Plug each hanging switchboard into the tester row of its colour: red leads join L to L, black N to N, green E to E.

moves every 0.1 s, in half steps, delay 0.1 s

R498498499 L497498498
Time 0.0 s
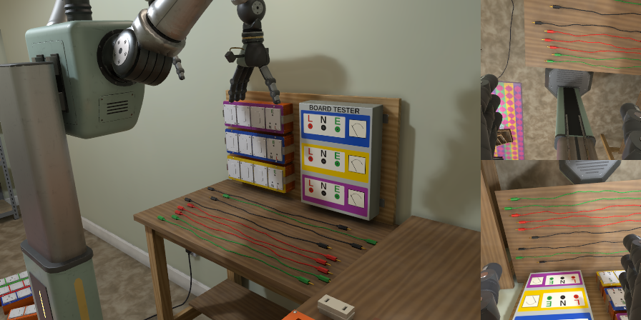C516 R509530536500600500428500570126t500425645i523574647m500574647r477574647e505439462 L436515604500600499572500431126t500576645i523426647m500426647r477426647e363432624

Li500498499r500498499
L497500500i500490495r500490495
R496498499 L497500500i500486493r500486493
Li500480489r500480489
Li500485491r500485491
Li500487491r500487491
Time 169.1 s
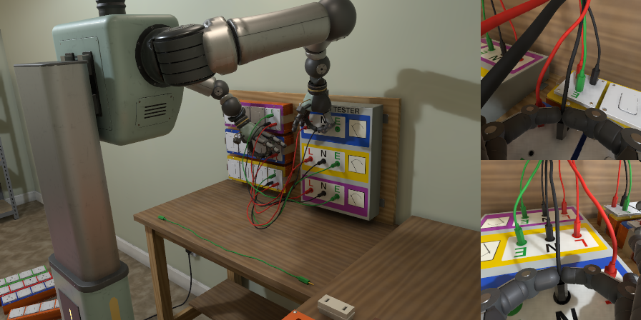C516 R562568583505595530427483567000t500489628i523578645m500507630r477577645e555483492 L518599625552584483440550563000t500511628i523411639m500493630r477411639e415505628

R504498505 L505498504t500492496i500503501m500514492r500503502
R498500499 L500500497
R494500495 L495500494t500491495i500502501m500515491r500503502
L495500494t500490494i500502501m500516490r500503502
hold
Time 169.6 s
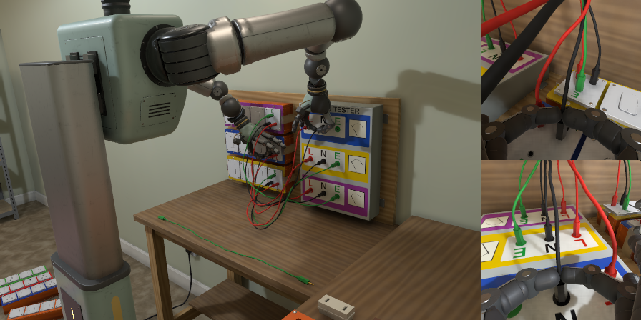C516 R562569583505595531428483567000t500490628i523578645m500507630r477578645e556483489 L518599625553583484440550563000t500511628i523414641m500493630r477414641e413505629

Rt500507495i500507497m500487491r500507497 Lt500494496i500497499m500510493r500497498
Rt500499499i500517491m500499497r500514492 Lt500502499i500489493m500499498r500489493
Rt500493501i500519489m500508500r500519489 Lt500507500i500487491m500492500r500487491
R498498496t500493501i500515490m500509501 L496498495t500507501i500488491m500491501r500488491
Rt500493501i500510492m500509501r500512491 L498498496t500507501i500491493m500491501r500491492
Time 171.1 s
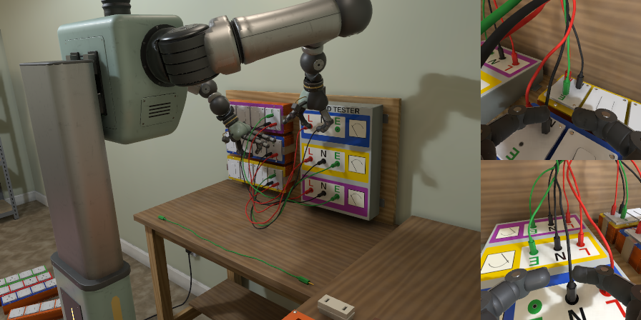C516 R557564571506595530430482569020t500480629i523602629m500518631r477602630e558481479 L506597625553584486437550560020t500520629i523397629m500482631r477397629e402501631

R487506411498534506500 L406500530494470511500
R484516411497534508500 L401500524494468511500
R480528413497534508500 L398502514493466510500e428492497
R480536413495534506500 L396504510492466511500
R477544416496534505500 L397508501493468512500
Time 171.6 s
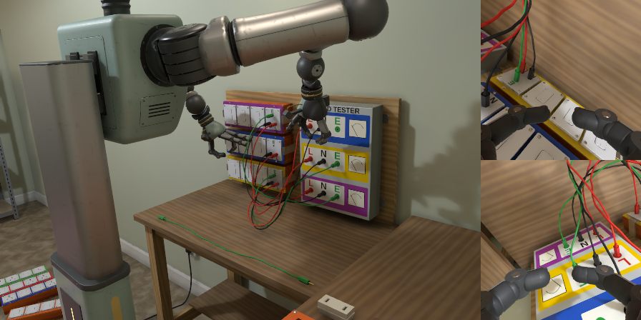C516 R553569547509596526457481588020t500480629i523602629m500518631r477602630e560483460 L479597632548588496418546535020t500520629i523397629m500482631r477397629e380499631

R477550421498534506500 L400512494494468511500
R475556422497534508500 L401516489494468511500
R474560424497534508500 L404518482493468512500
R475564427498534506500e495528464 L408522477493468512500
R476566428498532506500 L412528475494468511500
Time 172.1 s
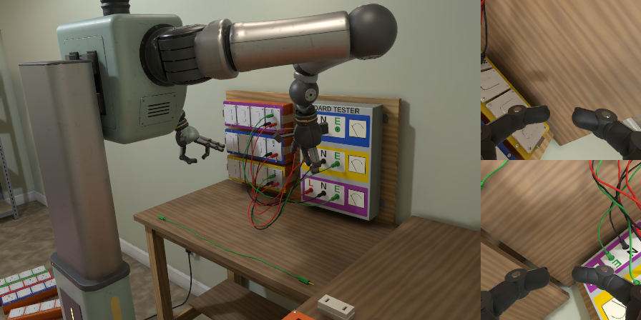C516 R546584525511597520489481598020t500480629i523602629m500518631r477602630e559492445 L452602630538593503407538505021t500520629i523397629m500482631r477397629e360500626

R475570429497532508500 L417532468493468510500
R474572434497534508500 L420534463493468510500
R476576435498534506500 L425538460494468511500
R476574438498534506500 L434542459494468511500e488504493
R477576441497536508500 L439546455493466512500e496508499
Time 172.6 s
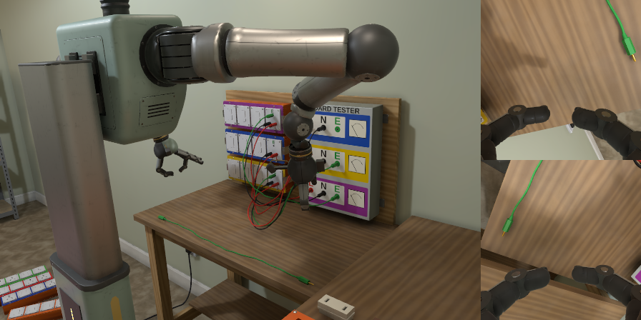C516 R540605507510598514521484596020t500480629i523602629m500518631r477602629e557501435 L430612621527596508408528474021t500520629i523397629m500482631r477397629e347503620

R479574445498534506500 L449546455494466511500e503520500
R481574449498534506500 L456552452492466511500
R483572453497536508500e497522498 L463554453492468511500
R487568461497536508500 L473556455494468511500
R489566467498534506500 L485554459494466511500
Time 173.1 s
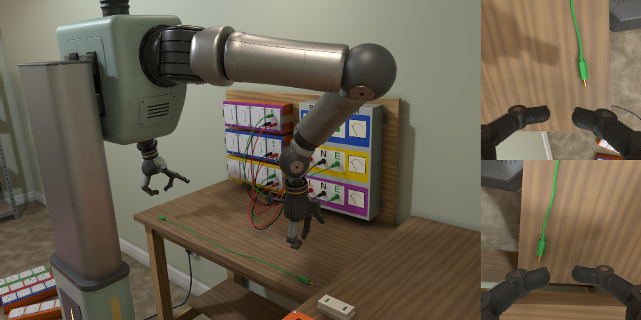C516 R534626493507599508553489584020t500480629i523602629m500518631r477602630e555509431 L417626609513599507419515444021t500520629i523397629m500482631r477397629e349508621

R493554475499530504500 L496546465494472508500
R495540484499524504500 L500536473495478506500
R497530490499514502500 L504530478496486505500
R498526493 L507526483
R499516494500500500500 L506516489
